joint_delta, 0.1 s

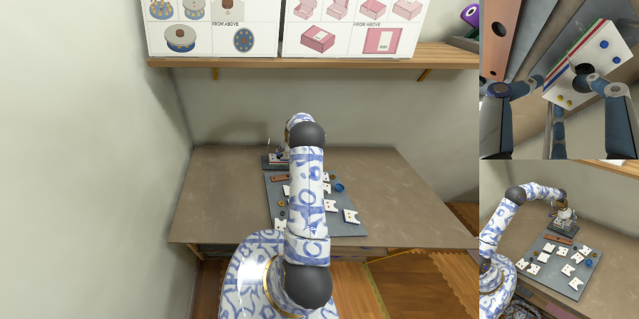R joints 3 53 -10 74 3 45 -21, 655 -120 77, 12 -12 -99, 98 19 10, 55, tips 0 -35 146, 31 18 146, -31 17 146. Torso joints 575. Base. Camera 18 152 777, 66 1 -75, 1 -100 0

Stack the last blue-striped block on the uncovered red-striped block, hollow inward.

R500491499500499508500499t500500500i500500500m500500500 B500500500
